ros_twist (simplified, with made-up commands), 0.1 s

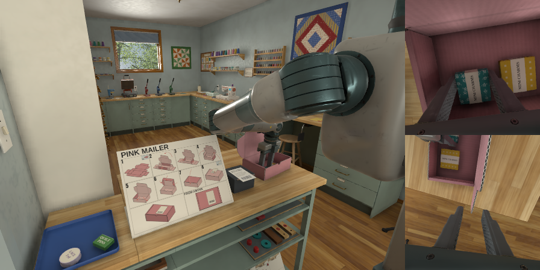R 715 -242 234, -2 -1 -100, 97 25 -2, 36. L 573 -80 22, 11 2 -99, 25 -97 0, 60. Base. Camera -245 599 544, 89 -34 -30, -37 -93 -1

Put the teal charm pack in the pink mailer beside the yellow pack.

right_twist: {linear: {x: 0.000, y: 0.000, z: 0.000}, angular: {x: 0.00, y: 0.00, z: 0.00}}
right_gripper: {position: 0.036}
left_twist: {linear: {x: 0.000, y: 0.000, z: 0.000}, angular: {x: 0.00, y: 0.00, z: 0.00}}
left_gripper: {position: 0.076}
cmd_vel: {linear: {x: 0.000, y: 0.000}, angular: {z: 0.00}}
